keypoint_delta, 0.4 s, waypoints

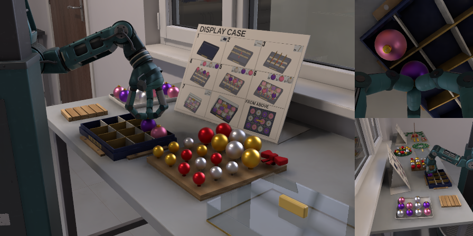R -92 392 1127, 0 100 0, -83 0 55, 5, tips 0 -10 136, 10 6 136, -10 6 136. Base. Camera 449, -1 33 94, 100 3 0

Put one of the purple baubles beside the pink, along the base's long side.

R500507500496501502505501497t500504497i493497495m507497495 B500500500
